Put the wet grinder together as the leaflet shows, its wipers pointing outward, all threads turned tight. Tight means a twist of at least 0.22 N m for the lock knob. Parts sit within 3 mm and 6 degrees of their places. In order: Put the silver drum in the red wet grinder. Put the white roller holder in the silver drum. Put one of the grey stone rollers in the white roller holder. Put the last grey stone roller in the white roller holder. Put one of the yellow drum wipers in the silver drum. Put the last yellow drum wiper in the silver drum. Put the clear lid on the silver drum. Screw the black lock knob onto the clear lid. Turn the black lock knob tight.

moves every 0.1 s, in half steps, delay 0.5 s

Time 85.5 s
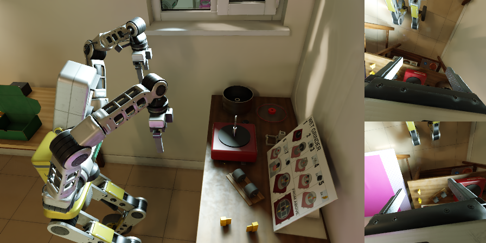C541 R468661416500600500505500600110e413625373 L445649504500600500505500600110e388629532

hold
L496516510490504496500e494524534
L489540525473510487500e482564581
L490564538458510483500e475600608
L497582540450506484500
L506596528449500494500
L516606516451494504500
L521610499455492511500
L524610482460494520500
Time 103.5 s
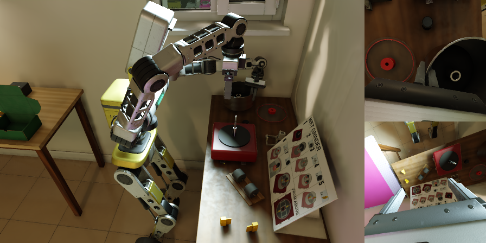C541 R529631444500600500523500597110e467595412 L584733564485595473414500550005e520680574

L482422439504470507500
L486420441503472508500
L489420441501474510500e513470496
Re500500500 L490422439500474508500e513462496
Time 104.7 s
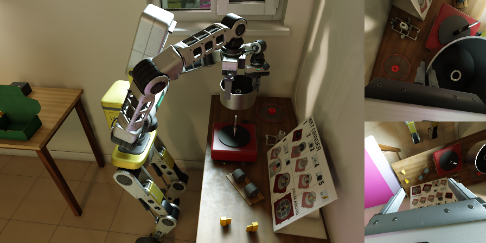C541 R529631444500600500523500597110e467596413 L577692527501596473400499495005e520669577

L477502443497484508500
L483514463496490510500
L491520483
L496514496
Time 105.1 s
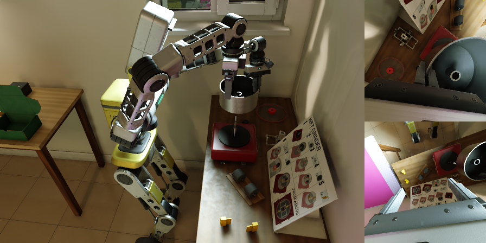C541 R529631444500600500523500597110e467594412 L572681508506596473403499475005e526662568

hold
hold
L494490500496498507500
L496492499493498507500
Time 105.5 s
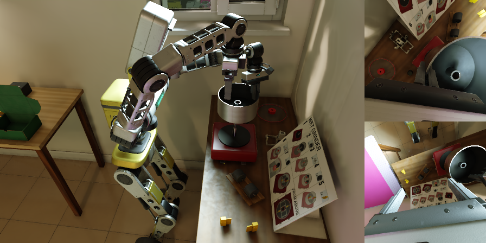C541 R529631444500600500523500597110e467594412 L569683497508596473407498464005e528663565

L497492500
hold
L496492501496500507500
L496496501494500508500
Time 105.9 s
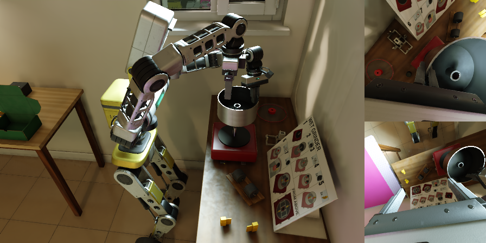C541 R529631444500600500523500597110e467594412 L569686497508596473407498464005e528665565

L494504503
L493510501496500507500
L494518500
L496522501
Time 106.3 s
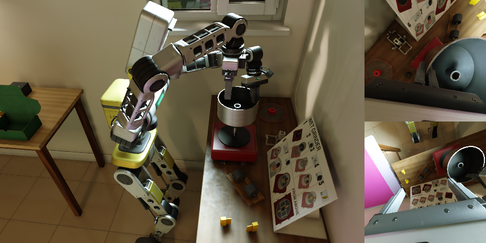C541 R529631444500600500523500597110e467594412 L569686497508595471407497464005e527665566

L496524501
L494524500
L494522500
L497524500
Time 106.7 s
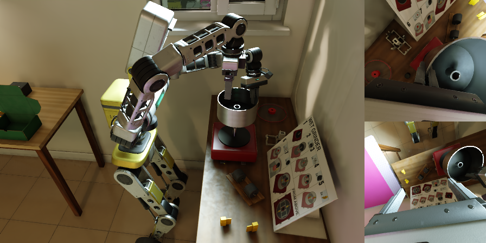C541 R529631444500600500523500597110e467594412 L568689497509595470407497464005e526668568

L497524500
L496524501
L494524500
L494524500
